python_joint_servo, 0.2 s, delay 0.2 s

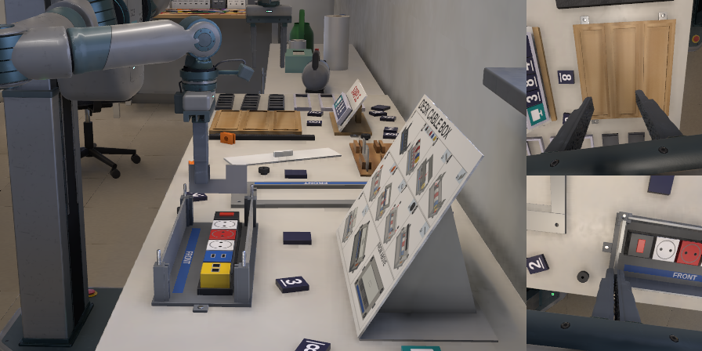R joints 101 101 -97 123 -90 94 22, 346 -568 101, 1 1 -100, 1 -100 -1, 3. L joints 124 65 -115 129 -76 86 -23, 445 337 178, 0 0 -100, -99 -11 0, 70. Torso joints 595. Base. Camera 510 -2032 533, -3 96 -28, 100 3 0
right.servo_j([1.756, 1.768, -1.691, 2.155, -1.565, 1.633, 0.377])
right.gripper.move(0.003)
left.servo_j([2.159, 1.136, -2.013, 2.258, -1.325, 1.497, -0.404])
left.gripper.move(0.070)
torso.move(0.595)
base.move(0.000, 0.000, 0.000)

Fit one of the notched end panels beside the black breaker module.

right.servo_j([1.738, 1.761, -1.710, 2.150, -1.583, 1.609, 0.379])
right.gripper.move(0.000)
